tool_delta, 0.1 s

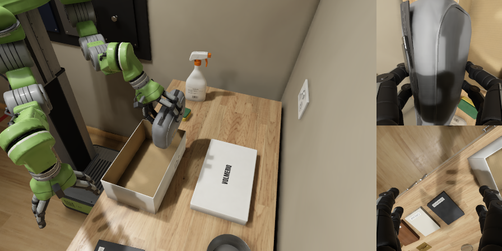R -304 624 314, 0 100 0, 78 0 63, 126, tips 18 -74 147, 18 74 147, -18 74 147, -18 -74 147. L -48 579 607, 54 83 -14, -80 56 21, 70, tips 18 48 149, 18 -38 148, -18 -39 148, -18 45 148. Camera 818, 2 71 70, 100 -3 0

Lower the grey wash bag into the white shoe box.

R500500500 L548526487500503504485t500492500i500512499m500514498r500476498
